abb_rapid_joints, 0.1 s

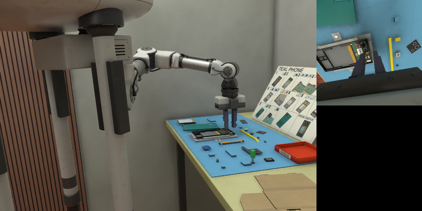R joints -35 107 96 111 -104 -78 -127, 674 -162 42, 0 0 -100, 80 -60 0, 21. Torso joints 600. Base. Camera -228 -652 346, 69 69 -20, 70 -72 -6
MoveAbsJ [-35.1,106.9,95.9,111.3,-103.7,-78.4,-127.4], vmax, fine, tool0;
g_MoveTo 21.0;
Set_torso [599.8];
Set_base [0.0,0.0,0.0];

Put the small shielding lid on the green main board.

MoveAbsJ [-27.7,105.4,96.8,103.0,-103.5,-80.0,-126.6], vmax, fine, tool0;
Set_base [-0.1,0.0,0.0];
